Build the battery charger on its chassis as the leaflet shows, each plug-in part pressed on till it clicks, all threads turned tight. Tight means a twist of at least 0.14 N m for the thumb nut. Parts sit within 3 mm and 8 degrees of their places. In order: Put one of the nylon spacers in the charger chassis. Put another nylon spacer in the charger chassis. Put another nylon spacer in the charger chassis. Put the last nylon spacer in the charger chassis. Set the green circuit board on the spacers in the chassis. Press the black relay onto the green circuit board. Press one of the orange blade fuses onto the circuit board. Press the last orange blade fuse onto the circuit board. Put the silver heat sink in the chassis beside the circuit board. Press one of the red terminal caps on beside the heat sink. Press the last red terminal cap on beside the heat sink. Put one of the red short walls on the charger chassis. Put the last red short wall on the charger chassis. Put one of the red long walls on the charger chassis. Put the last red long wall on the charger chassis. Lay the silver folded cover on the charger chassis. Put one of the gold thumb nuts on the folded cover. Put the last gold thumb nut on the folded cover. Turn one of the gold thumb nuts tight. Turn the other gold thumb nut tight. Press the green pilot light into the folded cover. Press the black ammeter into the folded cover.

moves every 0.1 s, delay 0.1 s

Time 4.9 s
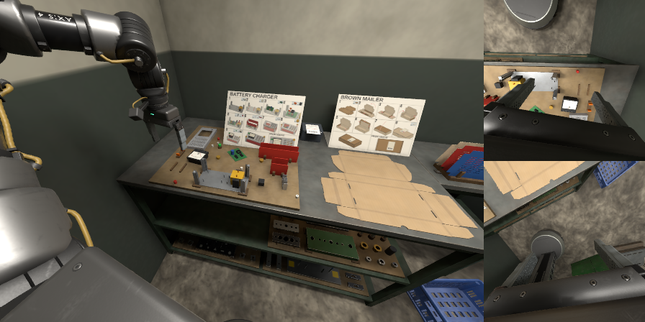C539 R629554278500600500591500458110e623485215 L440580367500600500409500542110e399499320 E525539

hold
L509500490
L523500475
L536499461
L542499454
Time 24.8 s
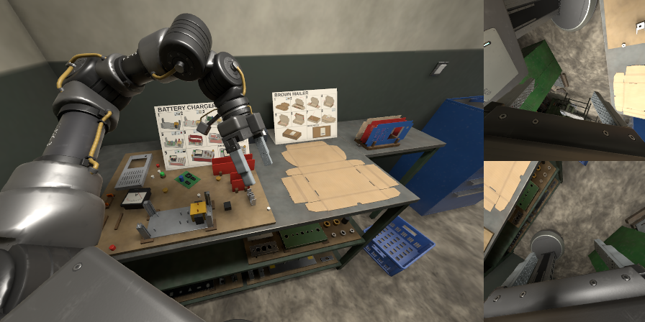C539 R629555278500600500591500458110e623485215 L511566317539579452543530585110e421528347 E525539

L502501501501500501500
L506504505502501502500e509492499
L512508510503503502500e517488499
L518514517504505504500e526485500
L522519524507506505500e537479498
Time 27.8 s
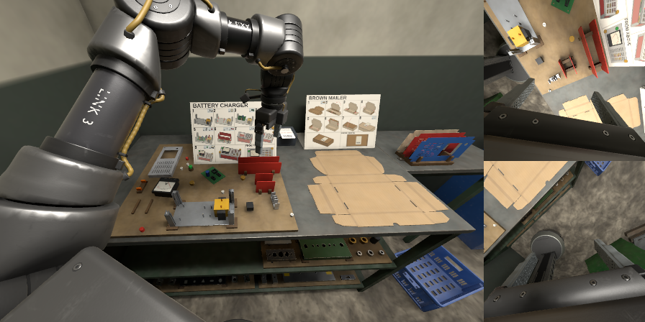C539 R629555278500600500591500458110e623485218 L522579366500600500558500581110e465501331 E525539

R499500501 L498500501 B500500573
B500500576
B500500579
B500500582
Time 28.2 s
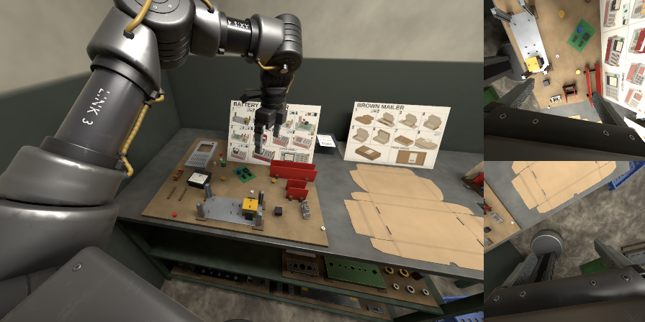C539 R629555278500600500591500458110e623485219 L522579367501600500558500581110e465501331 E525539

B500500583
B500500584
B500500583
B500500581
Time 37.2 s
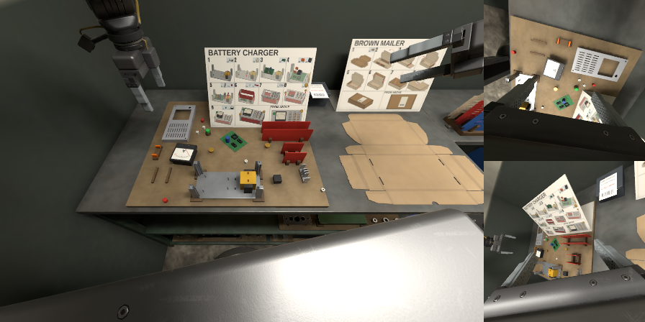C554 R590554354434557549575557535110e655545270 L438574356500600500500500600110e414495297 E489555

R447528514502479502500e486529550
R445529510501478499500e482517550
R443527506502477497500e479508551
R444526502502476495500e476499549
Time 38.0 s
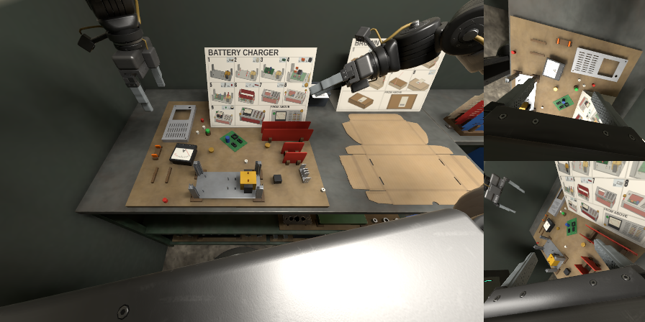C554 R547574359421562505543548576110e636548308 L438574356500600500500500600110e414495297 E489555

R467516494505480487500e465472534
R474514494506481486500e464468529
R481513496507482485500e466463523
R488511498507483484500e467460518
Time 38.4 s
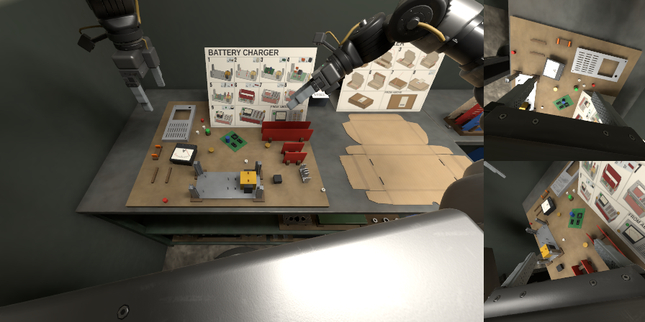C554 R535581357435575490527536590110e623536321 L438574356500600500500500600110e414495297 E489555

R495508500507485484500e468461513
R501504502507487484500e468461509
R506502505507489484500e470461505
R510499506507490484500e471461501
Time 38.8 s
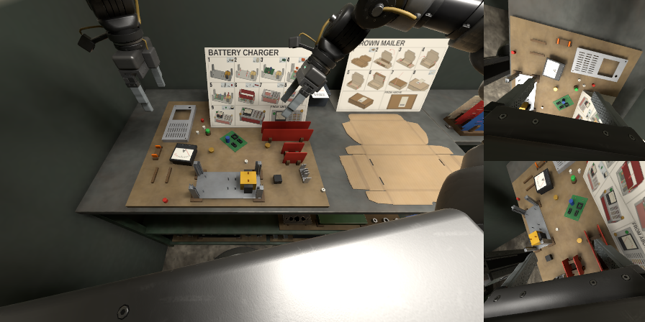C554 R533583357456589486514522597110e610520325 L438574356500600500500500600110e414495297 E489555

R513497507506491485500e473463498
R515494508506493486500e475466495
R517491509506494486500e477468494
R518490509506495487500e479471493
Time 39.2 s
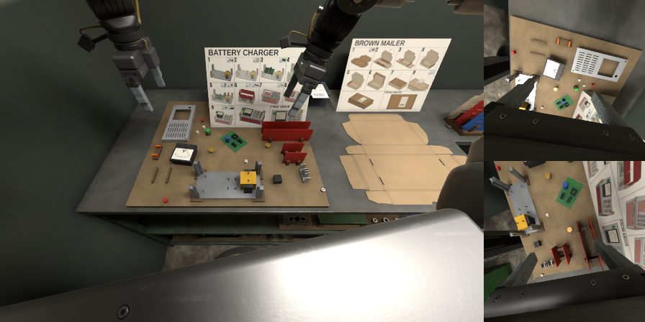C554 R539582360476597490506511599110e600506323 L438574356500600500500500600110e415495297 E489555

R518489508505496489500e482474492
R517489507504497490500e484478491
R515489506504498491500e486481492
R513490505504498492500e488484493
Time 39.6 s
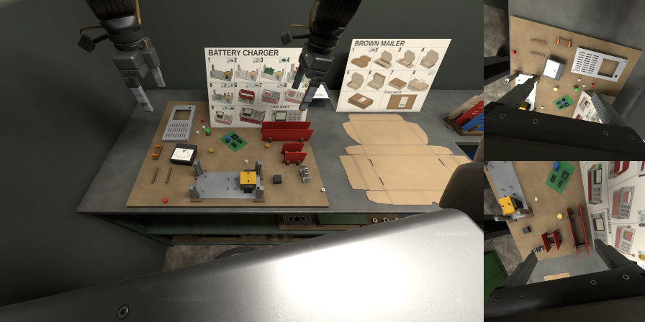C554 R546578364491600496502504600110e593497320 L438574356500600500500500600110e414495297 E489555

R511491504503499494500e490487494
R509493503502499496500e492490495
R506495502501500497500
R503497501501500498500
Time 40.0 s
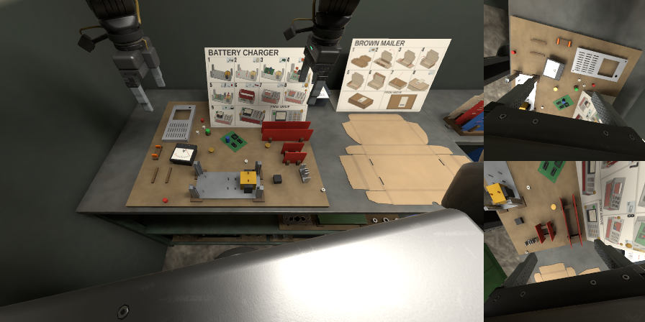C554 R550574365499600499500501600110e591493318 L438574356500600500500500600110e414495297 E489555

hold
hold
R487513493
R474528485
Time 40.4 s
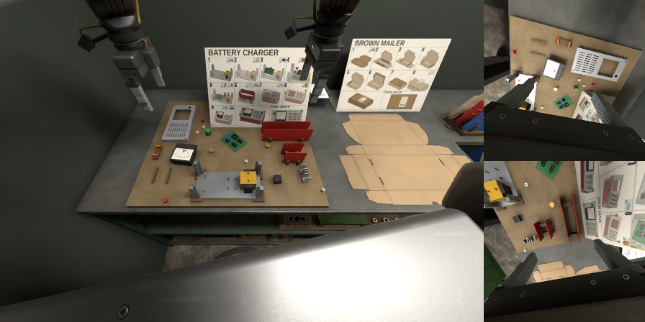C554 R550574365500600500500500600110e590493318 L438574356500600500500500600110e414495297 E489555

R464537480
R462539479500500500460
R460541478500500500460e479517518
R460541477500500501460e474518518
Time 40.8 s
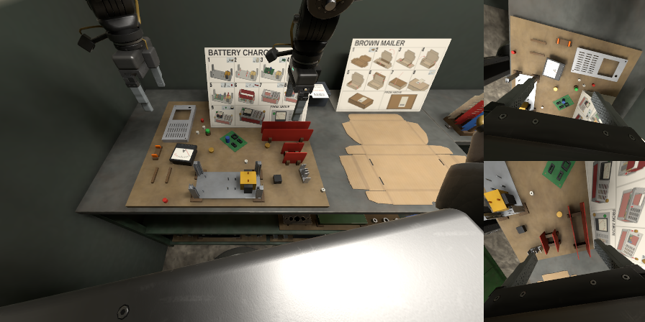C554 R534591356501600500500500600109e584500325 L438574356500600500500500600110e414495297 E489555

R460540477
R461540478500500501460
R461541478500500500460
R462540478500500500461
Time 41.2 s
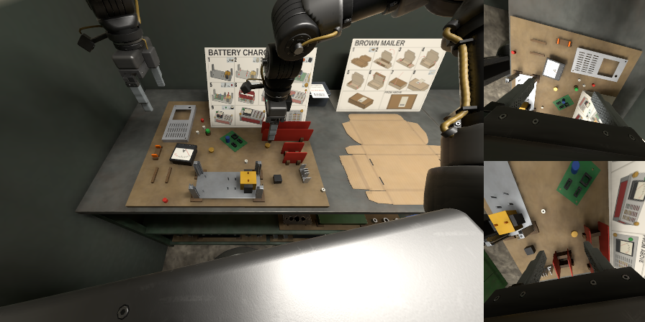C554 R518608347500600500501500600051e571509333 L438574356500600500500500600110e414495297 E489555

R463539478
R467537481e464525510
R478529488e473518506
R490521494
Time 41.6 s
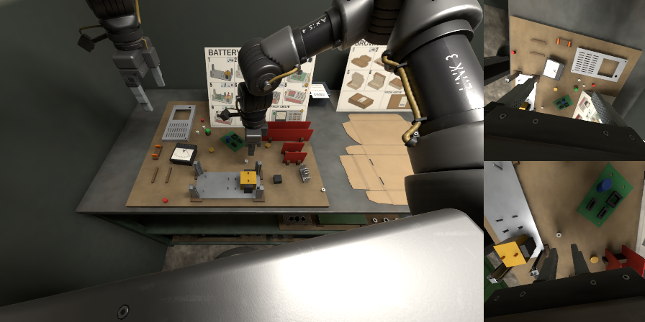C554 R505622340501600500500500600027e557519337 L438574356500600500500500600110e415495297 E489555

R498511498
hold
hold
hold
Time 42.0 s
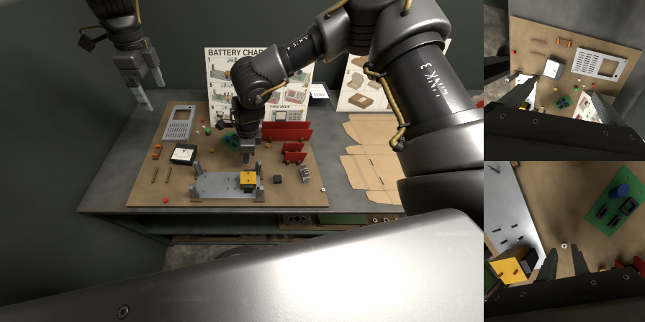C554 R504625340500600500500500600027e555521338 L438574356500600500500500600110e414495297 E489555

hold
R501509500
R501518500
R501520500
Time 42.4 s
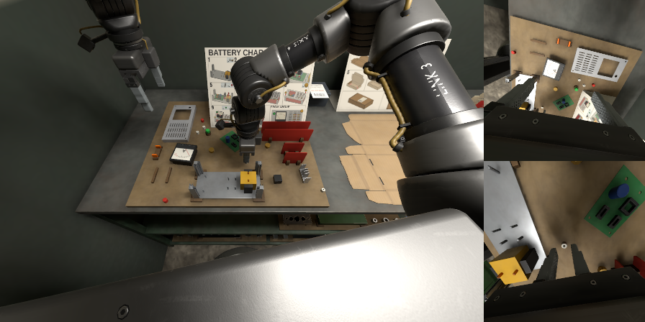C554 R505628340500600500500500600027e555524339 L438574356500600500500500600110e415495297 E489555

R500514501
R500507500
hold
hold
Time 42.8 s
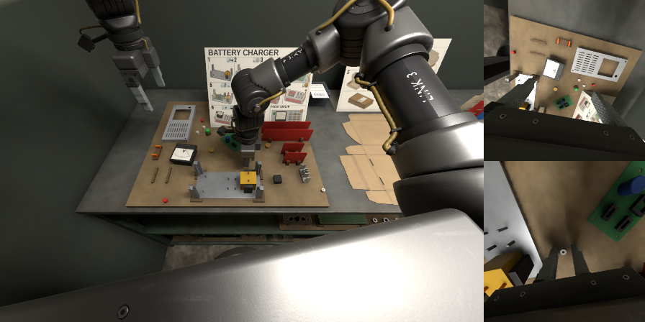C554 R505633340500600500500500600027e555527339 L438574356500600500500500600110e414495297 E489555

R500500500500500500473
R500500500
hold
hold
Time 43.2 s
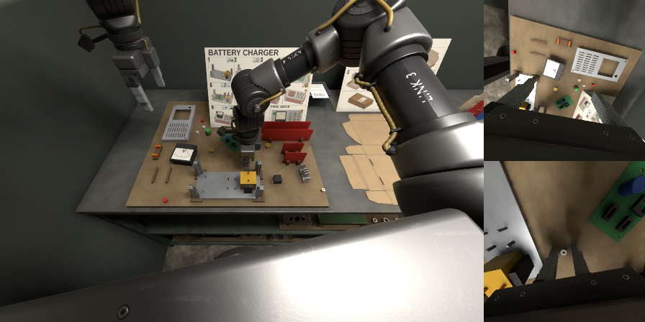C554 R505633340500600500500500600011e555527339 L438574356500600500500500600110e414495297 E489555

hold
hold
R500497500
R500482500
R498465498
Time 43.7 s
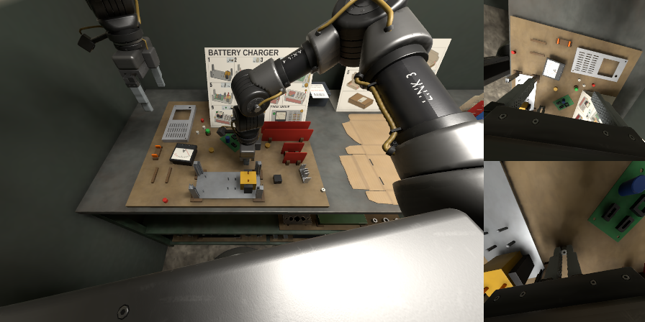C554 R505630340500600500500500600011e555525339 L438574356500600500500500600110e414495297 E489555

R491457488e499467489
R483462478e489470488
R473476467e476481489
R468492461e467493492
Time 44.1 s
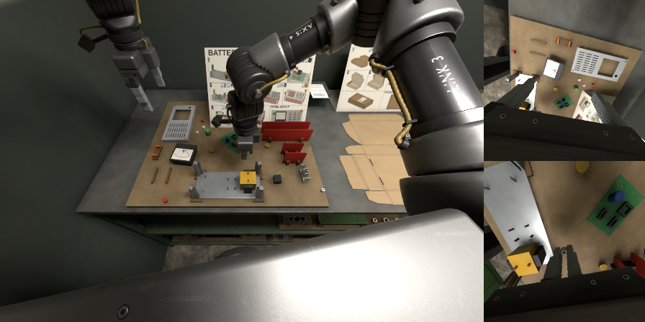C554 R498616332500600501500499600011e551514335 L438574356500600500500500600110e414495297 E489555

R470507463e464505495
R476516470e468512498
R486518482e480514501
R495515493e491511502
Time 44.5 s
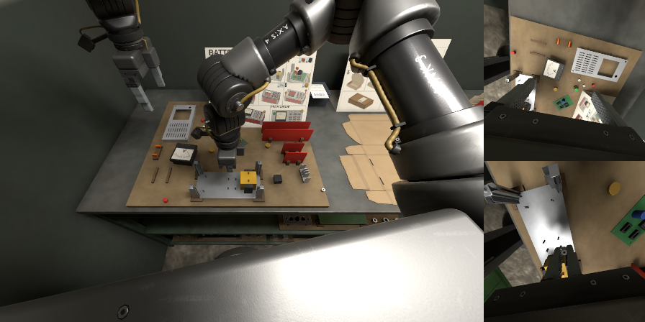C554 R489620320501600500500500600011e539517333 L438574356500600500500500600110e415495297 E489555

R500509499
hold
R500500500
hold
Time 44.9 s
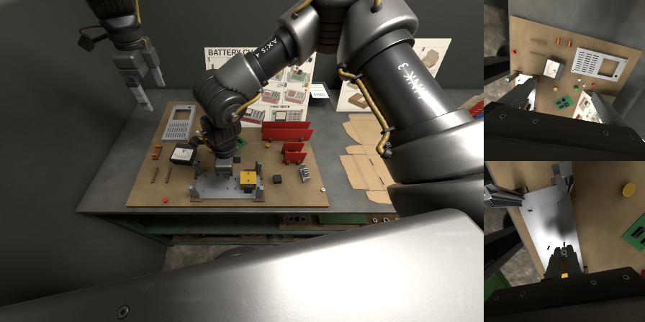C554 R489622320500600500500500600011e538519334 L438574356500600500500500600110e414495297 E489555

hold
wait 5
R500504500
R501508500
R501510500
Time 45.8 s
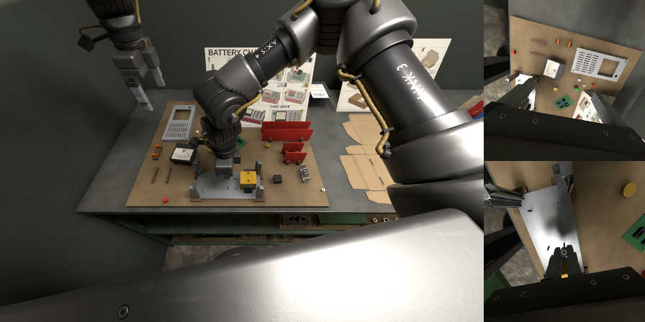C554 R489625320500600500500500600011e538520334 L438574356500600500500500600110e414495297 E489555

R500508500
R500507500
R500508500
R500510500500500501500
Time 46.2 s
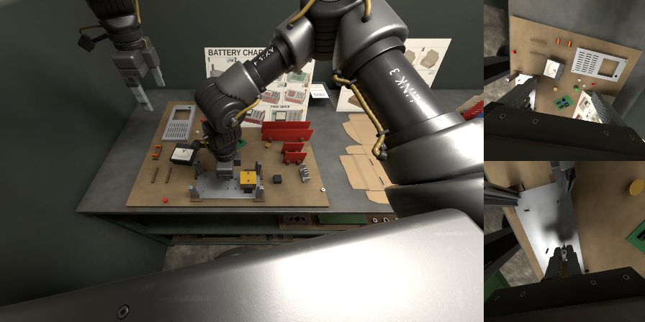C554 R489628320500600500500500600011e537523335 L438574356500600500500500600110e414495297 E489555

R500509500
R500508500
R500507500
hold
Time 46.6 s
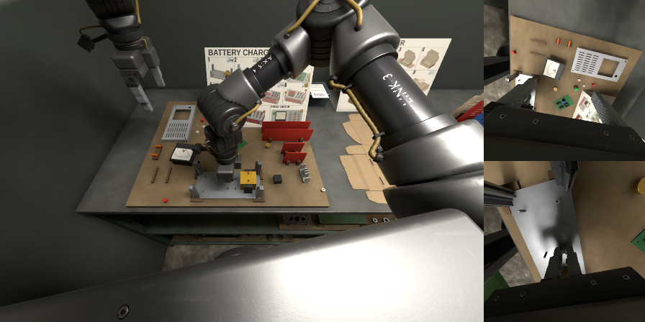C554 R489631320499600500500500600011e537526336 L438574356500600500500500600110e414495297 E489555

hold
hold
R500501500500500500510
R500501500500500500508
hold
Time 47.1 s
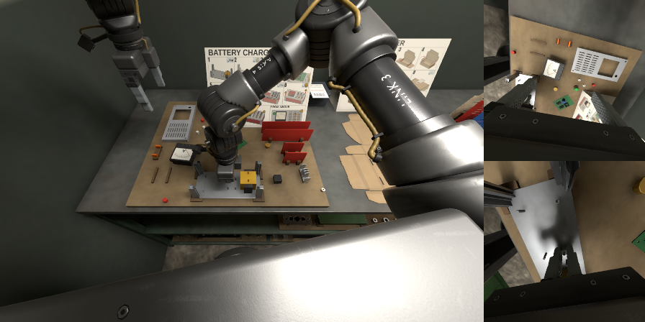C554 R489631320499600500500500600021e537526336 L438574356500600500500500600110e414495297 E489555

hold
R501497500 L501502501
R503481500 L505516507500503500500
R507464500 L510533515500505500500
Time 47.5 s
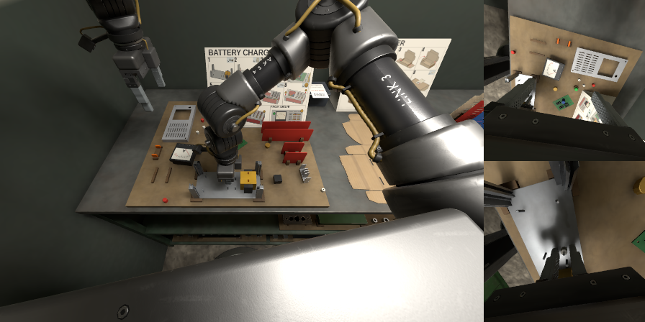C554 R490626320499600500500500600019e538524336 L439578358500600500503500600110e415497298 E489555

R521457501e528463493 L514545521500507500500
R536459502e540463493 L516549523500507500460
R546463503 L517550523500508500460
R548466502 L517550524501508500460e520544524
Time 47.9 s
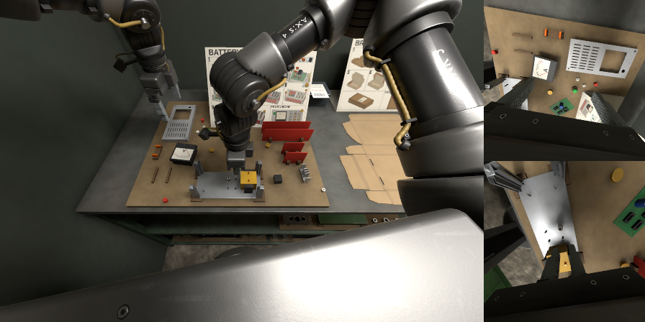C554 R504610321499600500501500600019e553510333 L445597367500600499513501599102e422510308 E489555

R547468502 L517550524501508500500e523548522
R544470502 L515550523501508500460e527551520
R534477501 L514549522501507500460e531550516
R522486500 L513544519501506500460e532548511
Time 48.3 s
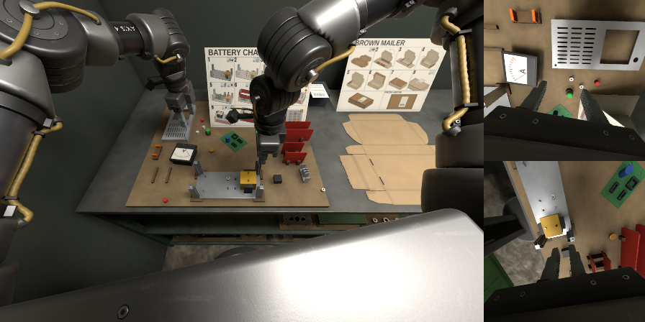C554 R518600321499600500500500600019e573501328 L450615375500600499522501598051e433530316 E489555

R510493500 L509534512501504500500e522538507
L503523505e511522502
L499511502
R499500499500500499500
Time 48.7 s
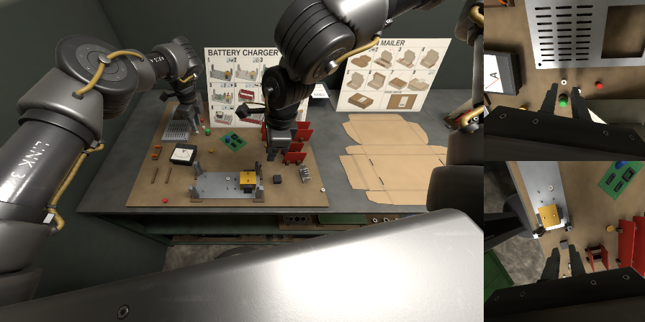C554 R521598321499600500500500600019e576500327 L453625379500600500525500597026e439541317 E489555

R500500500
hold
hold
R500500500
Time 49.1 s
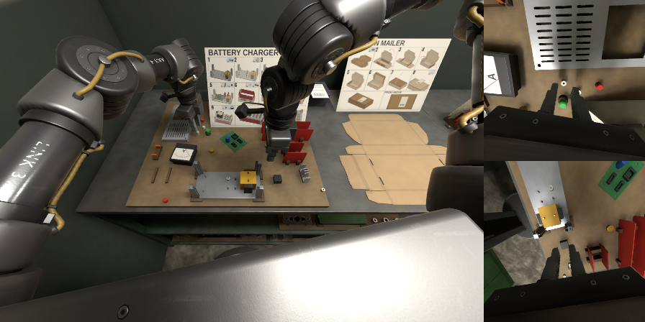C554 R521598321500600500500500600019e576500327 L453625379500600500525500597026e439541317 E489555

L500501500
L499510499
L499519499
L499520499
L500515500
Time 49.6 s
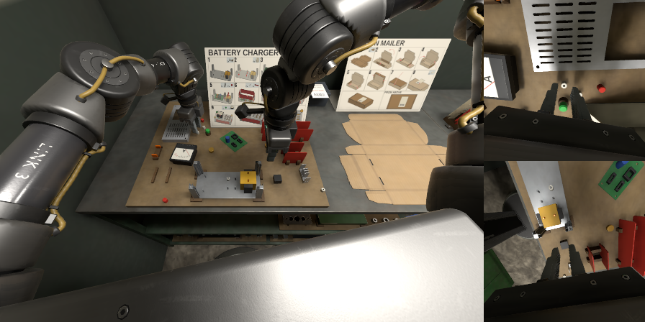C554 R521598321500600500500500600019e576500327 L452630378500600500525500597026e439544318 E489555

L500508500
hold
hold
L500499500500500500474
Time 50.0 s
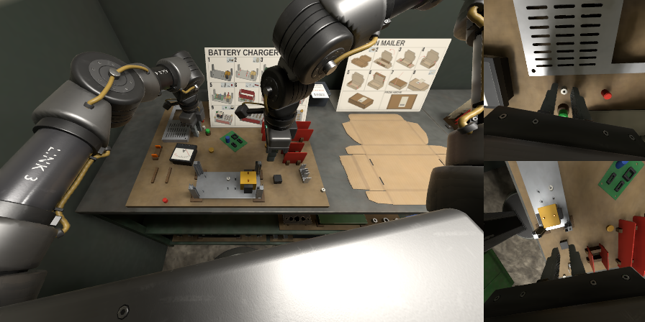C554 R521598321500600500500500600019e576500327 L453633378500600500525500597026e439546318 E489555

hold
hold
hold
hold
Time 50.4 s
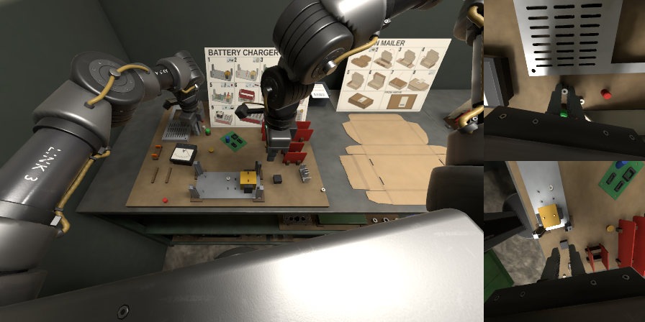C554 R521598321500600500500500600019e576500327 L453633378500600500525500597011e439546318 E489555

hold
L500497500
L500482500
L500464499
L501450497
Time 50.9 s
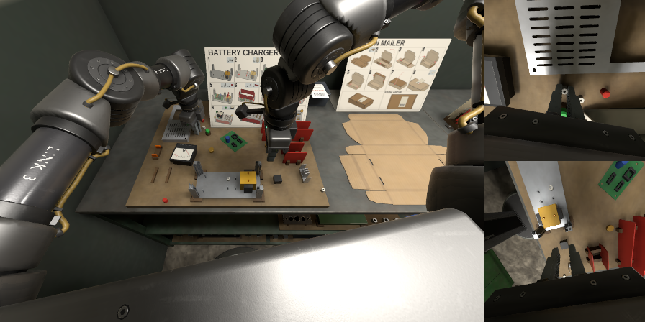C554 R521598321500600500500500600019e576500327 L453629379500600500525500597011e438541317 E489555

L504449491
L511459478
L518472464
L522485454
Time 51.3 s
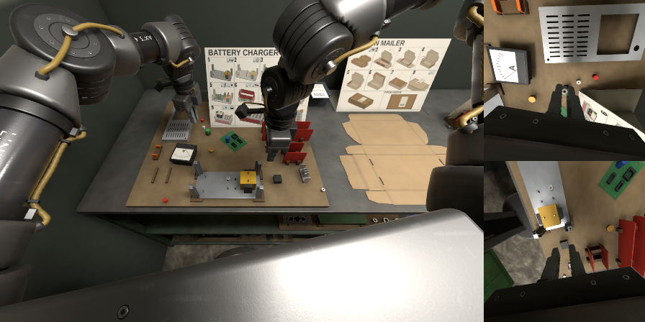C554 R521598321500600500500500600019e576500327 L456610371500600501525499597011e430526315 E489555

L521494449e470482492
L519500447e476484492
L516501446e480484491
L512501444e480488492
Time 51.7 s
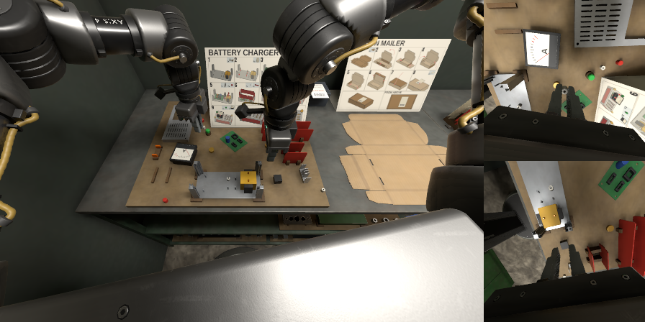C554 R521598321500600500500500600019e576500327 L464608350500600501525499597011e420519311 E489555

L509501443
L508506444
L507513448
L505527462
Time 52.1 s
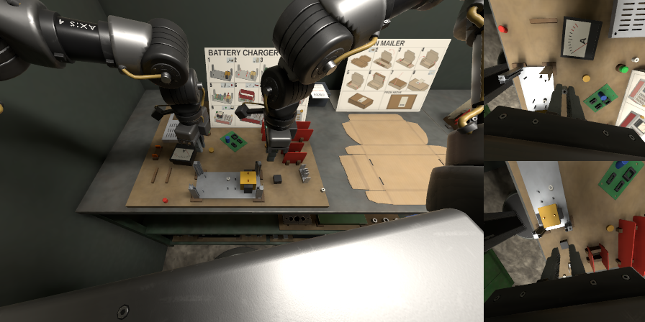C554 R521598321500600500500500600019e576500327 L467609331500600501525499597011e413518310 E489555

L503537477
L502534490e504522508
L501521497
L500510499
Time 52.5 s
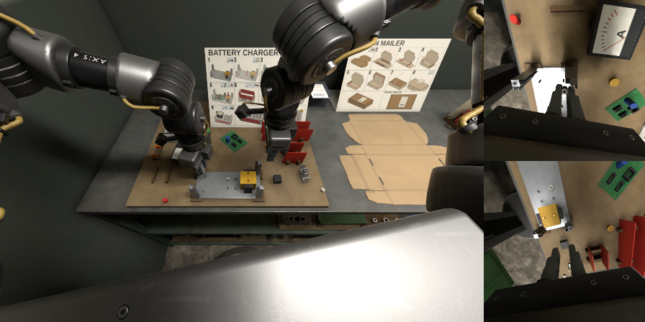C554 R521599321500600500500500600019e576500327 L468621322500600500525500597011e414526312 E489555

hold
hold
hold
hold
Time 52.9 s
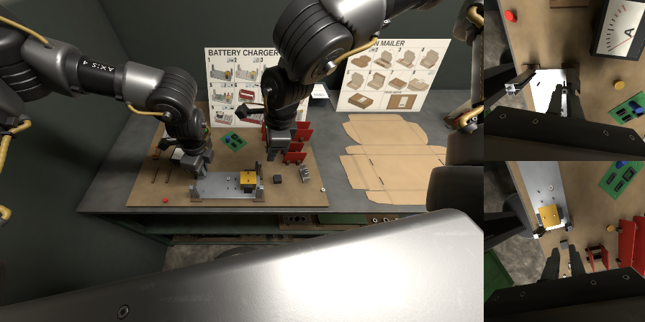C554 R521599321500600500500500600019e576500327 L468623322500600500525500597011e414527313 E489555

hold
hold
hold
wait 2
L500504499
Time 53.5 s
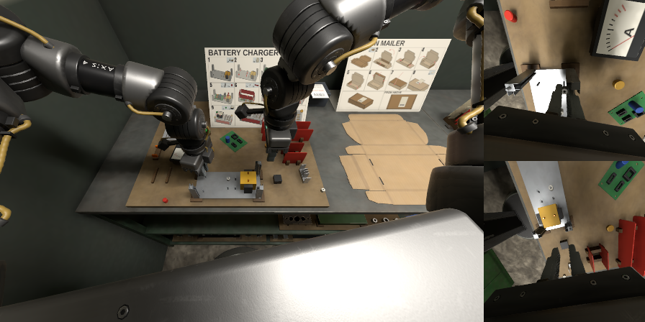C554 R521599321500600500500500600019e576500327 L468623322500600500525500597011e414527312 E489555

L500508498500500501500
L500509498
L500507500
L500508500
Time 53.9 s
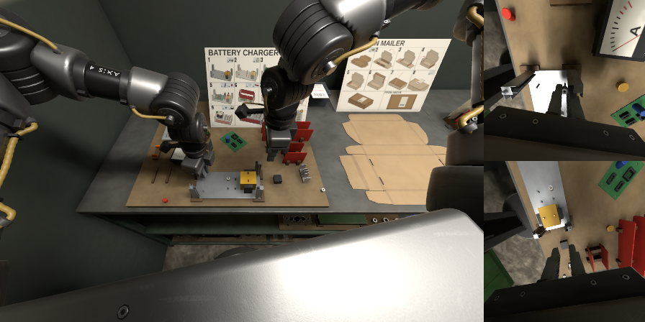C554 R521599321500600500500500600019e576500327 L468626322500600500525500597011e415529313 E489555

L500509500
L500509500
L500509500
L500508500
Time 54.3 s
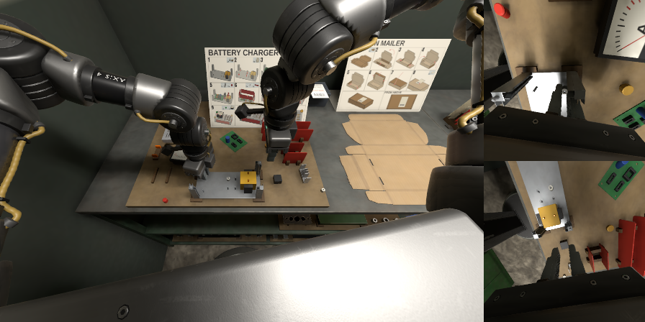C554 R521599321500600500500500600019e576500327 L468630322500600500525500597011e415532314 E489555

L500506499
L500503499
hold
hold
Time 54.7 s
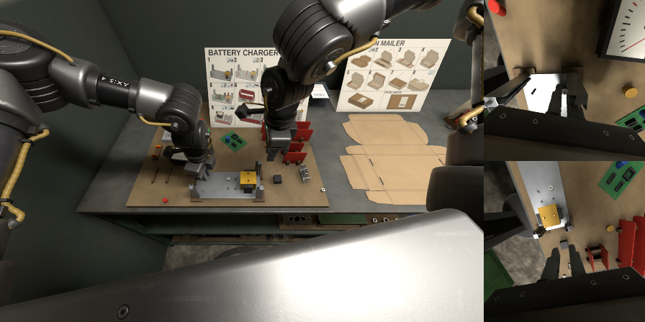C554 R521599321500600500500500600019e576500327 L468631322500600500525500597011e415533314 E489555

L500501500499500500510
L500501500499500500509
hold
hold
L500490500
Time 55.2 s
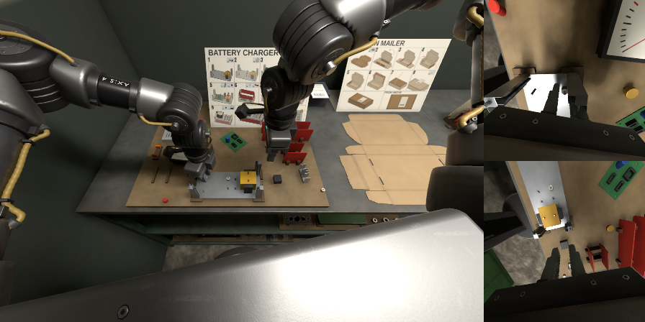C554 R521599321500600500500500600019e576500327 L468631322500600499525501597020e415534314 E489555

L500472500
L500457504501503500500
L500452512501509502500e503460489
L500460527501517504503e512464491
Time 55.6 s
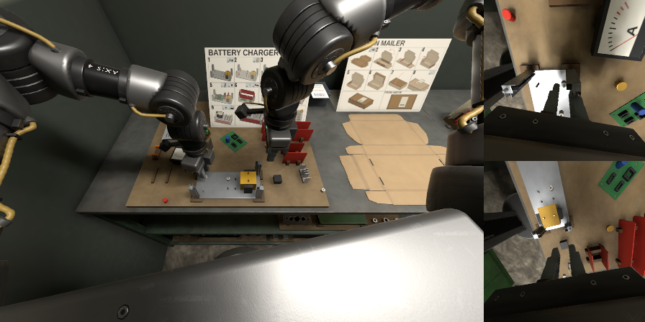C554 R521598321500600500500500600019e576500327 L468617324499600501530500595020e415523312 E489555

L501475543502526505500e523476496
L501490553503531506500
L501497558505534506500
L499499558505531505503
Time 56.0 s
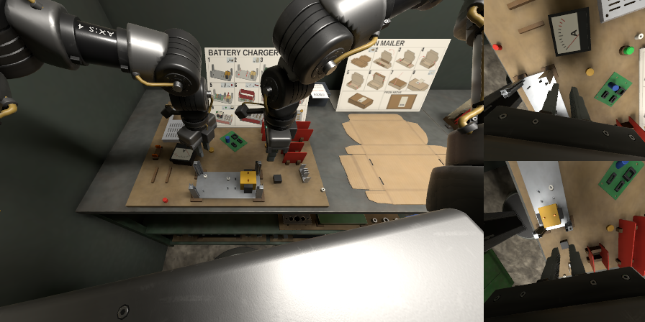C554 R521598321500600500500500600019e576500327 L469611340493600505560500580023e425516311 E489555

L495500558505527504500
L492500557505521503500
L488501556504514502500
L484504555503508501500
